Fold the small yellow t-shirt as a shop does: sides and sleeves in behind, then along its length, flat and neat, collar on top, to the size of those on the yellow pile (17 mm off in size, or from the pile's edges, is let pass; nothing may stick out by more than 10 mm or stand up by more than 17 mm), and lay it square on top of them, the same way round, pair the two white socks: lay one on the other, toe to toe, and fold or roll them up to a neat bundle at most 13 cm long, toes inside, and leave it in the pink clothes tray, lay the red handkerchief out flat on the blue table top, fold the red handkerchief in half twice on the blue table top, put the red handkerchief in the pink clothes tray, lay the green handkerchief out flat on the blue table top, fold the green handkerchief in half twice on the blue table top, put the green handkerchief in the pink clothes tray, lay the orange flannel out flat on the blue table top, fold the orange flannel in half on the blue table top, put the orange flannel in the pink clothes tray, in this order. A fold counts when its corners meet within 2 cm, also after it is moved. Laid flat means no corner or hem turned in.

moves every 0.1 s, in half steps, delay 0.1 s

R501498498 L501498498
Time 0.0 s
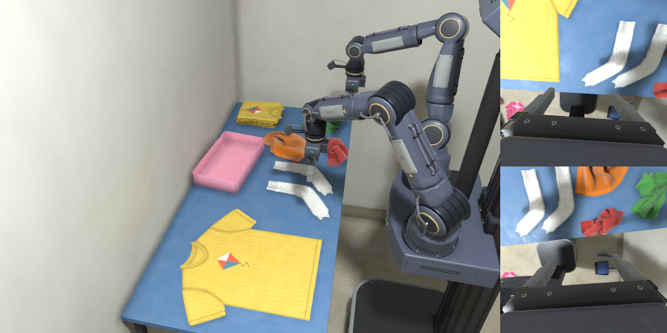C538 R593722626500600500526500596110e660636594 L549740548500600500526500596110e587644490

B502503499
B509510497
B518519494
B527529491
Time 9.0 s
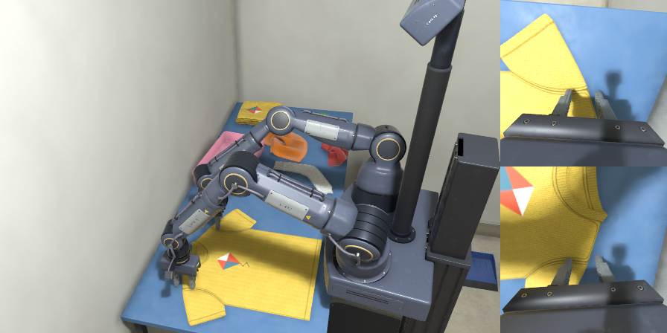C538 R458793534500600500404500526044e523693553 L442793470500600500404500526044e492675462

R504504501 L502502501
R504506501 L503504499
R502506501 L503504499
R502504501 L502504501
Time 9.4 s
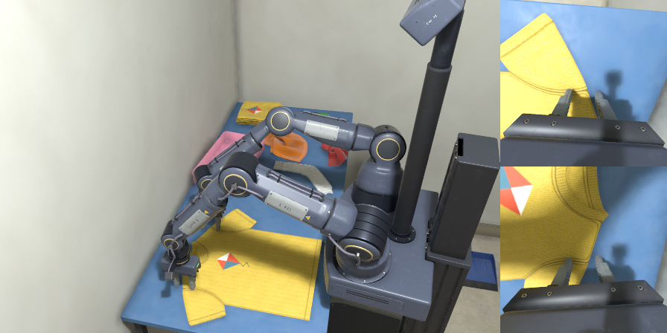C538 R458794534500600500404500526044e522694553 L442794470500600500404500526044e492675462

R503504499 L502504501
R502506501 L502504501
R502506501 L502506501
R502506501 L502506501
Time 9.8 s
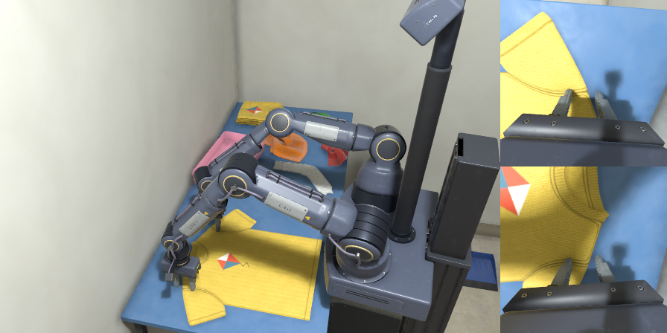C538 R458795534500600500404500526044e522695553 L442795470500600500404500526044e492676462

R502504501 L502504501
R502506501 L502506501
hold
L502504501
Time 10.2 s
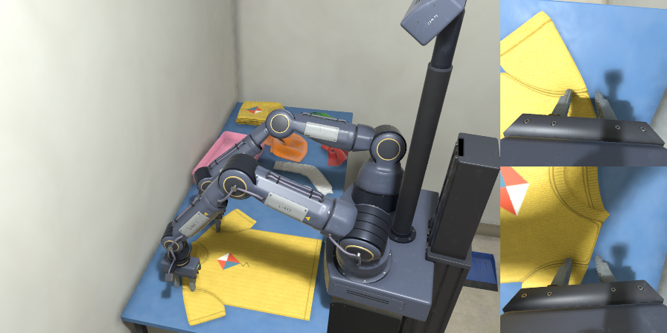C538 R458796534501600500404501526045e522695552 L442795470500600500404500526044e492677462

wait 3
R502504501
hold
hold
R502504501501500503496 L502504501499500502496
hold
R502504501499500502492 L502502501501500503492
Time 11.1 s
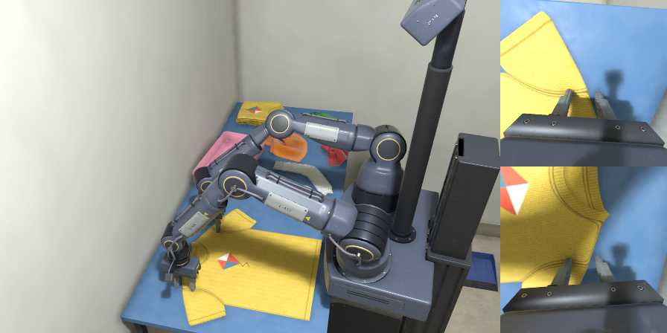C538 R458796534500600500404500526044e522695552 L442795470500600500404501526044e492677462

R502504501
hold
R502504501502500501500 L502504501500500500500
hold
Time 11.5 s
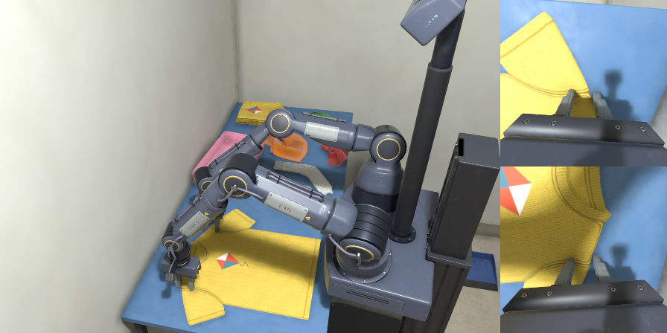C538 R458796534500600500404501526037e522695552 L442795470500600500404500526036e492677462

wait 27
R502506501
hold
R502504501499500502497
R502504501499500502490
R502504501500500500490
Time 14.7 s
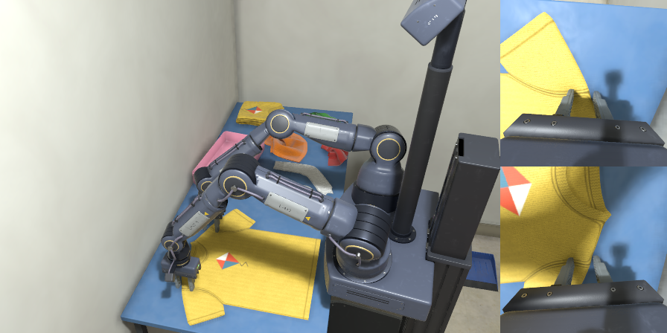C538 R458796534500600500404500527037e522695552 L442795470501600500404500526036e492677462

R502504501502500501490
R502504501501500503505
hold
hold
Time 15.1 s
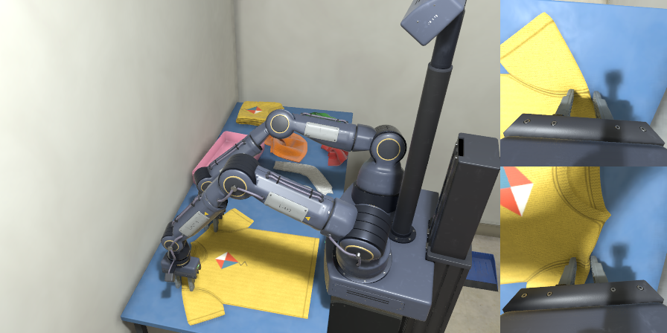C538 R458796534500600500404500527027e522695552 L442795470501600500404501526036e492677462

hold
hold
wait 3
R504506499500500500496 L502502501499500502496
hold
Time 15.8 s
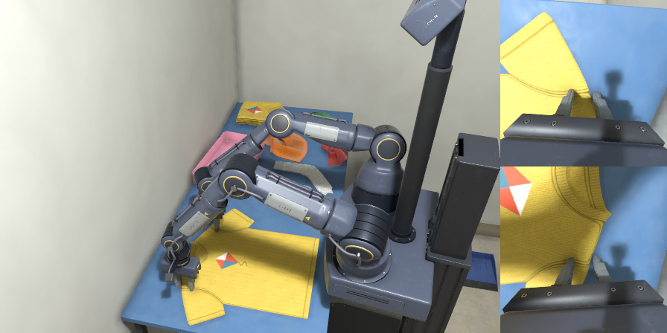C538 R458796534500600500404500527036e522695552 L442795470500600500404500526036e492677462

R504504499500500500496 L502504501
R503504499500498500497
hold
L500504500502500501497
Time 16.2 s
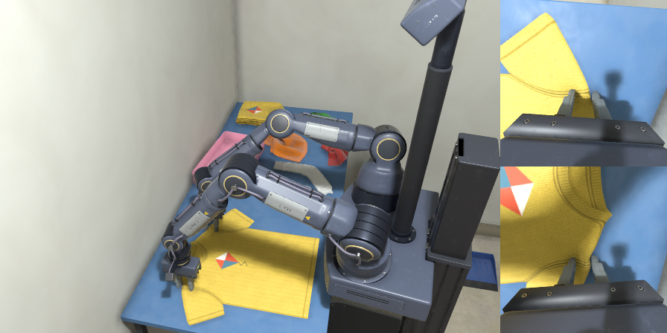C538 R458796534501600500403501526030e522695552 L442795470500600500404500527032e492677462

R502504501
hold
R502504501499500502497 L502504501499500502497
hold
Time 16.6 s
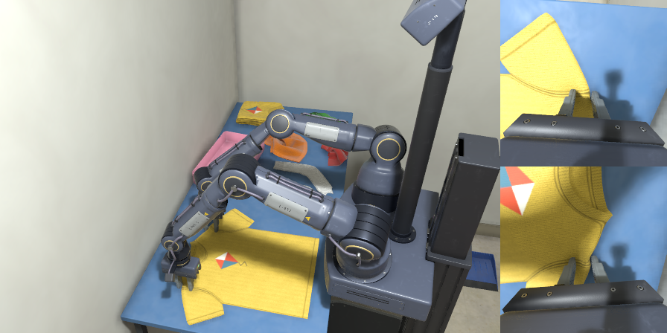C538 R458796534500600500403500526027e522695552 L442795470500600500404500526027e492677462

R502506501
hold
R502504501500500500496 L503504499500500500496
hold
hold
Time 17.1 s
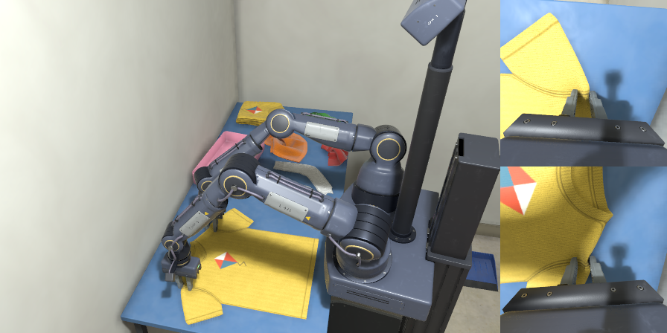C538 R458796534501600500403501526023e522695552 L442795470501600500404501527023e492677462

hold
R502504501502500501496 L500504500501500503496
hold
R503504499499500502497 L500504500500500500497
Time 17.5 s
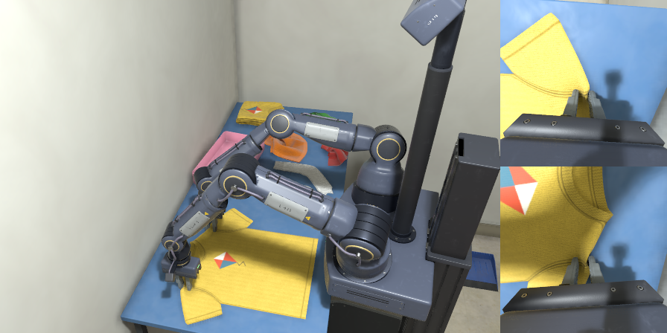C538 R458796534501600500403501526019e522695552 L442795470500600500404500527019e492677462

R503506499499500502500 L503504499
R502504501500500500497 L503504499500500500497
hold
hold
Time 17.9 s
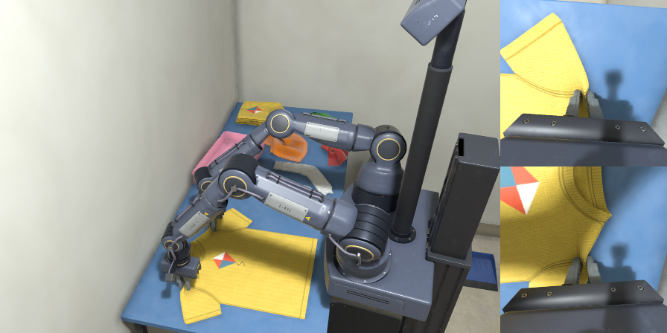C538 R458796534501600500403501526014e522696552 L442795470501600500404501527014e492677462

hold
R502506501499500502493 L502502501499500502493
R502504501499500502493 L502504501499500502493
R504504499
hold
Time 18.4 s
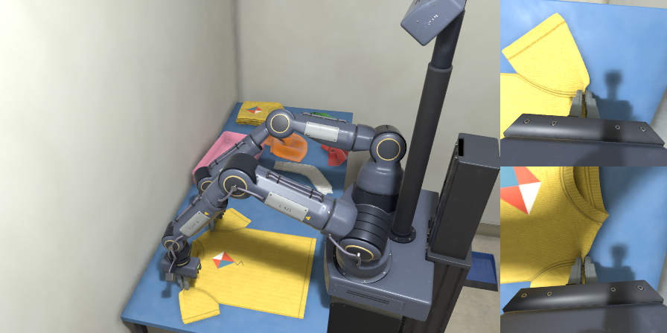C538 R458796534500600499403500526005e522695553 L442795470500600500404500527005e492677462

hold
hold
R504506501
hold
hold
hold
R504504499
hold
hold
R504506501
hold
hold
hold
R504504499
hold
hold
R504506501
hold
hold
hold
R504504501
hold
hold
R504506499
hold
hold
R504504501
hold
hold
hold
R504506501
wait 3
R504504499
hold
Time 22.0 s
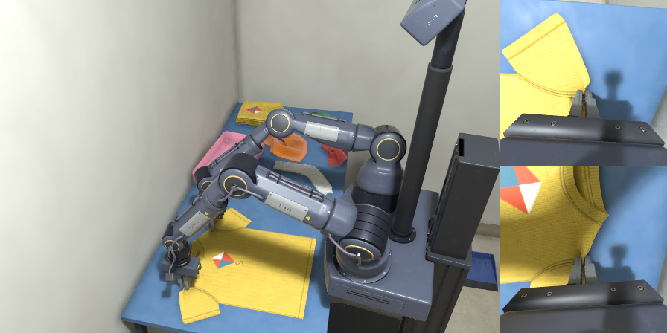C538 R458796534500600499403500526005e522695553 L442795470500600500404500527005e492677462

hold
R504506501
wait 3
R504504501
hold
hold
R504506499
hold
hold
R504504501
hold
hold
R506494500 L503494499
R509484499 L505484497
R511468498 L509468499
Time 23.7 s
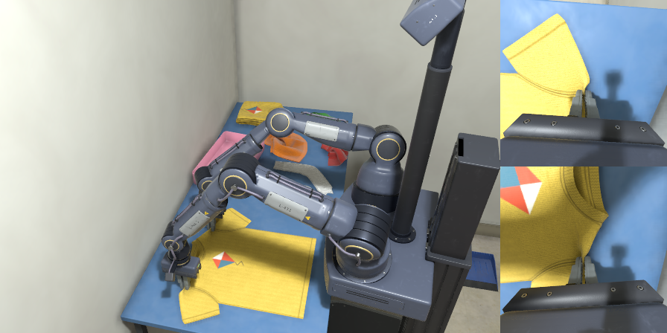C538 R459794534500600499403500526005e523693553 L442794470500600500404500526005e492675462

R516454497503500499500 L511454498
R518444498 L511444498
R518442496 L514442496
R518442496 L516444497
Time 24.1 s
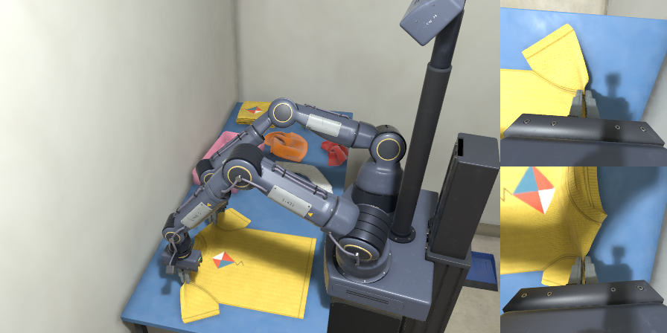C538 R462784533500600501403500526005e525683554 L444784470500600500404500527005e496666461

R520442496 L516444495
R520444496 L518444496
R523444495 L520442496
R523444493 L523442495
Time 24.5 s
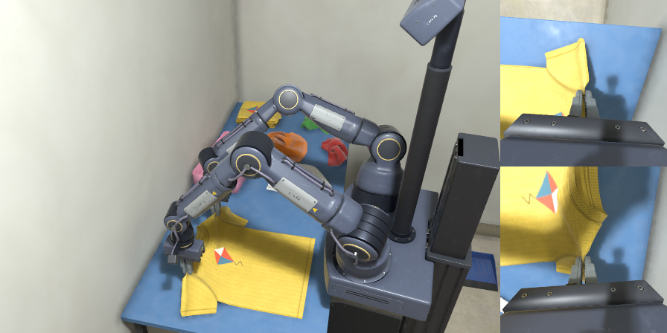C538 R465772532500600501403500526005e529673556 L448772469500600500404500527005e502657459

R523442495 L523442495
R525444496 L525444496
R525444494 L525446494
R525444494 L525444494
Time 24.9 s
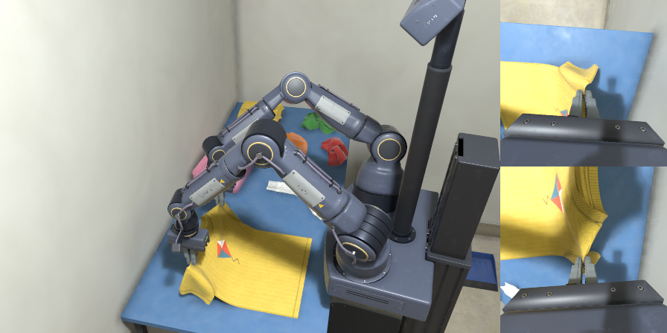C538 R470760531500600501403500526005e534663557 L452760467500600500404500526005e509647457

R525444494 L527444494
R525446496 L527444494
R525444496 L527444494
R525444494 L525444496
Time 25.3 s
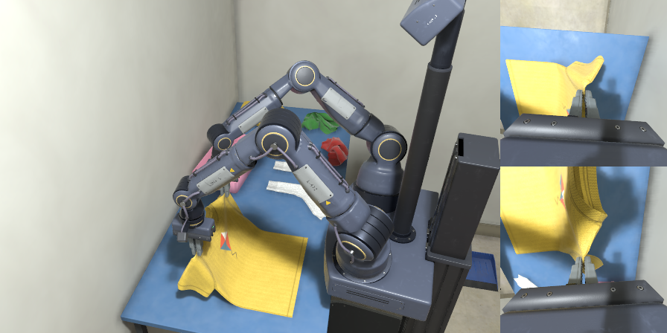C538 R475748530500600501403500526005e540655557 L458748466500600500404500527005e517639454

R525444494 L523444495
R525444496 L525444496
R525444496 L525444496
R523444495 L525444496
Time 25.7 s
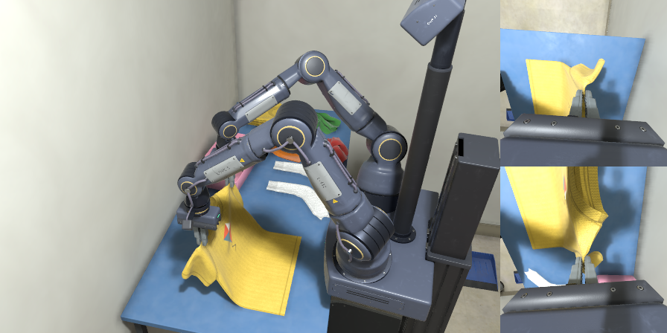C538 R480736529500600501403500526005e547648558 L462736465500600500404500527005e526633449

R525446496 L525444496
R524446498 L524444498
R524444498 L524444498
R524442498 L525444496
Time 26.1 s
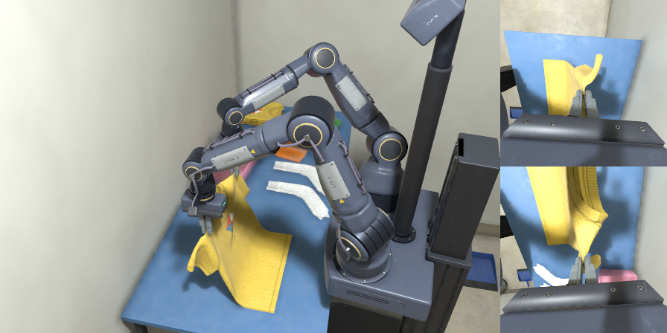C538 R485725528500600501403500526005e553643558 L467725464500600500404500527005e534628444

R524444498 L526444498
R526444498 L526444498
R526444498 L524444498
R524444498 L524444498
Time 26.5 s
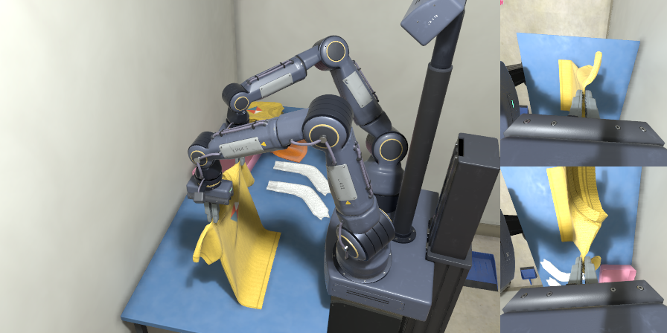C538 R489713528500600501403500526005e560638558 L472713464500600500404500527005e541625438

R524444498 L526444498
R526446498 L526446498
R526444498 L525444500
R523448499 L523448499
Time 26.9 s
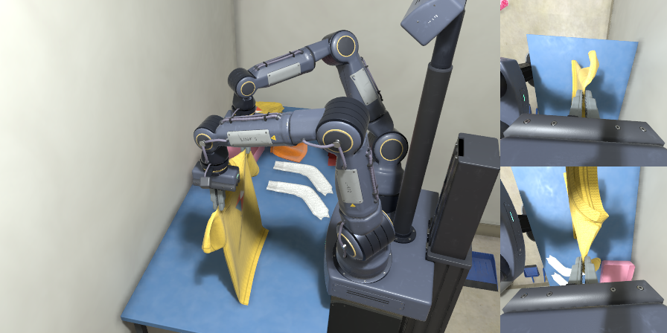C538 R494701527500600500403500526005e566634558 L477701463500600500404500527005e547624432

R521452501 L522454499
R517462499 L517462499
R513474498 L513474500
R508486501 L508486501
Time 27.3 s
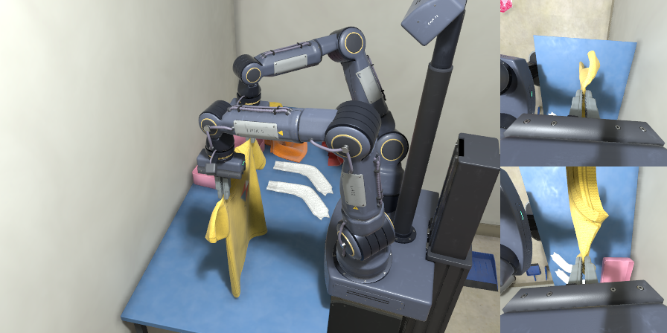C538 R498693527500600501403500526005e569632558 L480693463500600500404500526005e550624428

hold
hold
hold
hold
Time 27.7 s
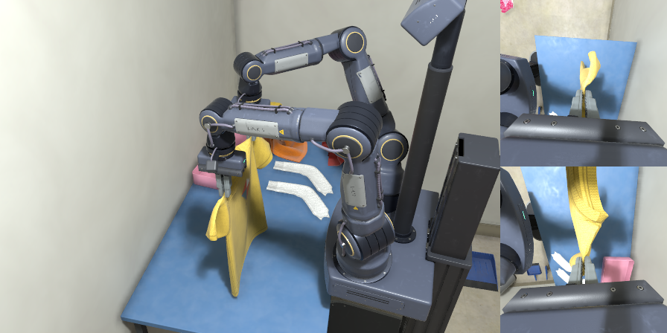C538 R498693527501600501403500526005e570632558 L480693463500600500404500527005e550624428

hold
hold
hold
hold
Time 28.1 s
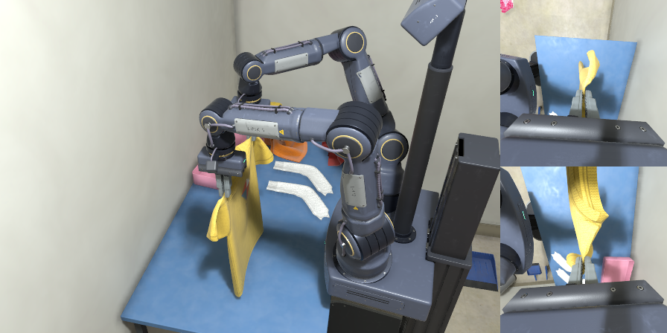C538 R498693527501600501403500526005e570632558 L480693463500600500404500527005e550624428

hold
hold
hold
hold
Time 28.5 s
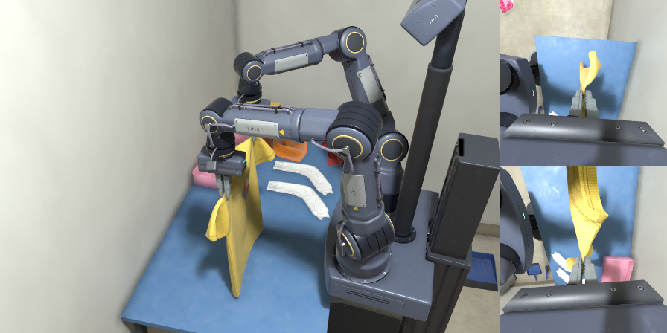C538 R498693527501600501403500526005e570632558 L480693463500600500404500527005e550624428

hold
hold
hold
hold
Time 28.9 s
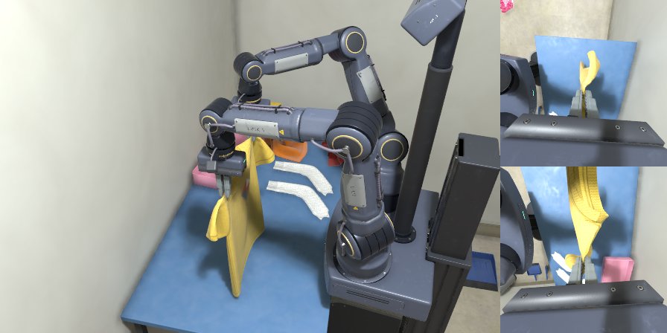C538 R498693527501600501403500526005e570632558 L480693463500600500404500527005e550624428

hold
hold
hold
hold
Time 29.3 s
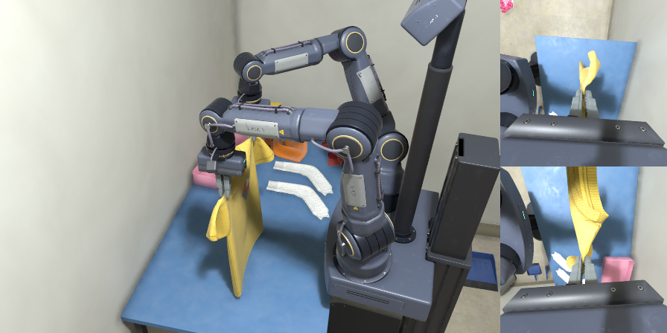C538 R498693527501600501403500526005e570632558 L480693463500600500404500527005e550624428

hold
hold
hold
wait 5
R509498503501504503500 L500498506501502503500
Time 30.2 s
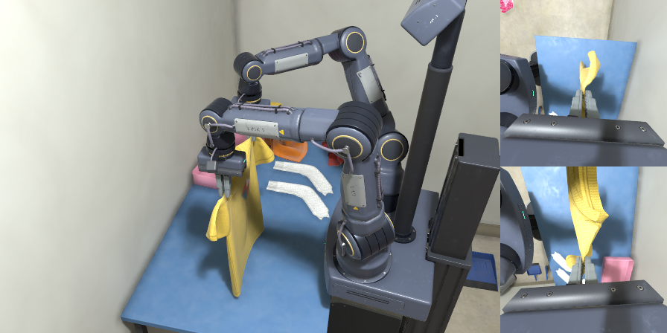C538 R498693527500600501404500526005e570632558 L480693463500600500404500527005e550624428

R517498506501510503500 L495496515503508503500
R526496511503516505500 L490496528503514505500
R533496515504520506500 L485496537504520506500
R536496518506522508500 L483494543506522508500
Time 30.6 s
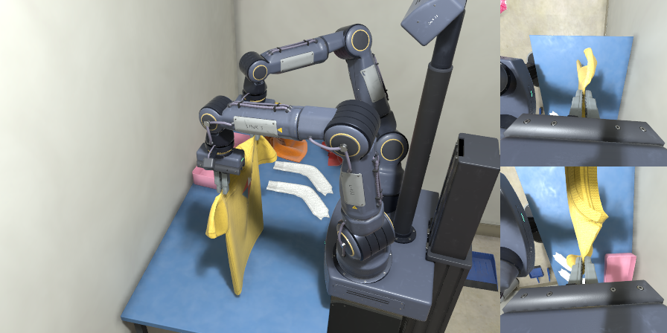C538 R502693529497600503407497536005e576630559 L478693469497600503407496536005e549624431

R538496519506522508500 L483496543506524508500
R540494518506524508500 L482496547506526508500
R539494517506526506500 L484496547506524508500
R535496516506524506500 L484496547506524508500
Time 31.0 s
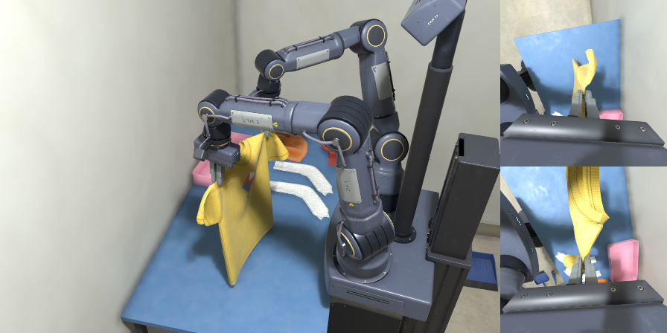C538 R510692533493599508415490552005e586627559 L474692478492599507415490551005e546624435

R535496516506524508500 L486496548508524509500
R535496516506524508500 L488496549508524509500
R533496515506526506500 L490496549506526508500
R529498514506524506500 L490498549506524508500
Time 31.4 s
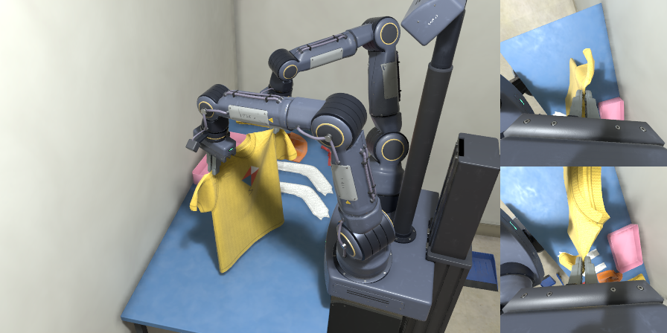C538 R517691536489598514427482566005e595626560 L471692489489598514426482565005e543625439

R527498513506524506500 L490498549506524508500
R528498511508524509500 L490496549506524508500
R526498511508524509500 L494496551508526509500
R522496510506524508500 L494498549508524509500
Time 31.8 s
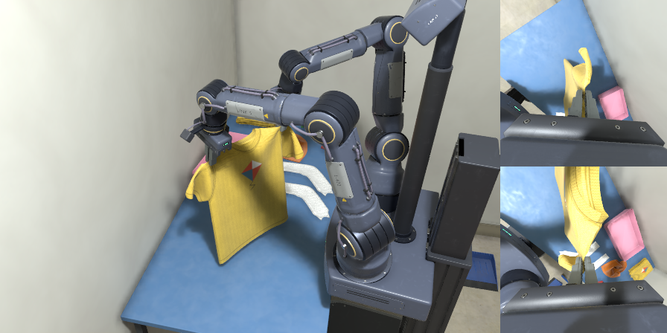C538 R522691539486597521440475576005e601625560 L469691500486597520440475576005e541626443

R523496508506526506500 L495498551506524506500
R521498507507524504500 L497498552507524504500
R516498508509524503500 L500498551509524505500
R516498508509524503500 L501498553511524504500
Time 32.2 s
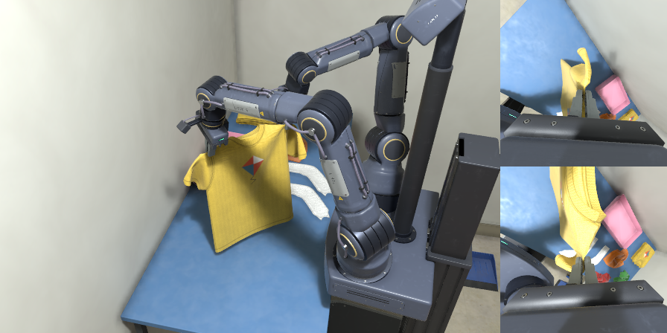C538 R526691541487595529456468584005e603625559 L468691511486595528456469584005e537627447

R517498506510522501500 L501498553512524502500
R519500506510522501500 L500498555512524502500
R517500506512524502500 L502498556512524502500
R517498506512524502500 L503498554512522502500
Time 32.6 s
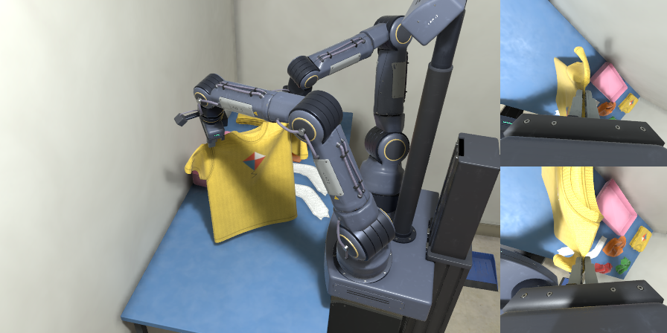C538 R529691543491592538472461588005e602625559 L468691523491592538472461588005e533629451

R517498506510524501500 L505498554512522502500
R517500506510524501500 L506500557510524501500
R516500503510522501500 L506500557510524501500
R516500503511522499500 L507500555512522502500
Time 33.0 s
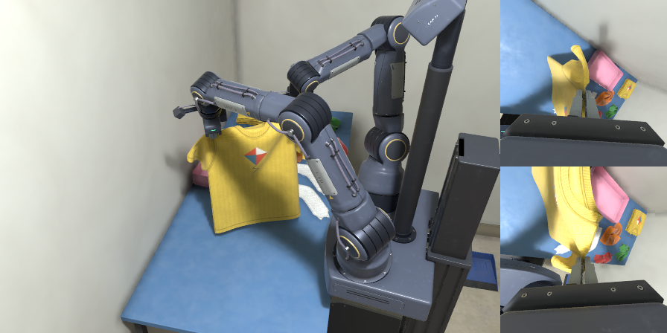C538 R532691544497589546487454588005e599625558 L468691535498589545487455588005e528633456

R515500505513524500500 L508498558512524502500
R511500504512524502500 L508498558512524502500
R512500502510524501500 L508500558512522502500
R512500502510524501500 L510500558512522502500
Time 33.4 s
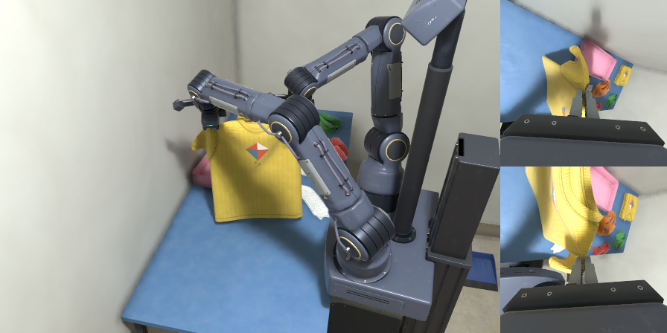C538 R535691545506585553503447585004e595625556 L469692548505585553503447585005e522638461

R510502501512522502500 L514500559510524501500
R508502501510520501500 L511500554510522501500
R508500501508520501500 L511500548510518501500
R506500500508516503500 L511500537508514503500
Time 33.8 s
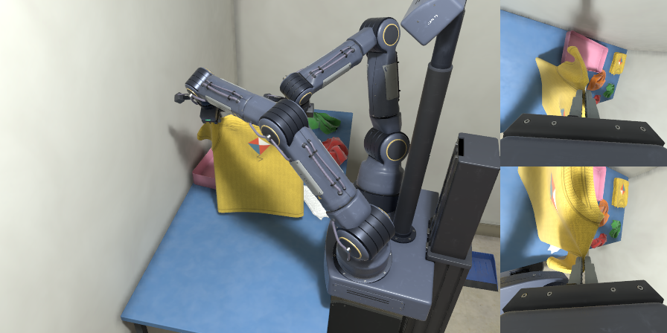C538 R536692546514581557516441579004e591625555 L472692560513581557516441579005e517644468

R504500499506510502500 L508500526506512502500
R504500499503506499500 L504498512
hold
R503498499500500500500 L503498499
